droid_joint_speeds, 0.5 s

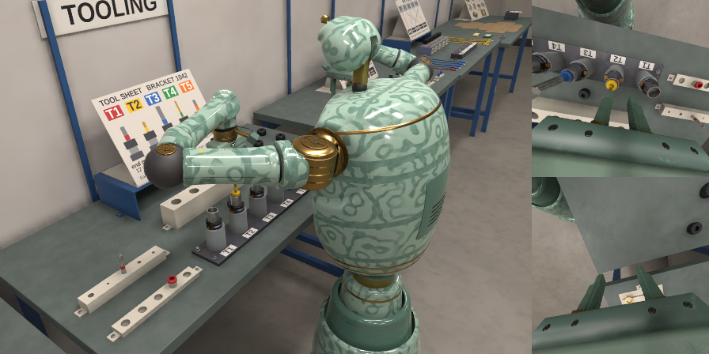R joints 115 89 -85 113 -134 139 -115, 371 -460 1068, 1 1 -100, 100 -4 1, 54. L joints 108 53 -86 131 139 -115 115, 373 195 1022, 0 -1 -100, 2 100 -1, 26. Torso joints 288. Base. Camera -358 976 1602, 53 -69 -48, -80 -59 -4

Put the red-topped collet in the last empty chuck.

[0.00, 0.00, 0.00, 0.00, 0.00, 0.00, 0.00, 0.50, -0.25, 0.74, 0.05, 0.07, -0.21, -0.01, -0.66, 0.66, 0.000, 0.000, 0.000, 0.000]
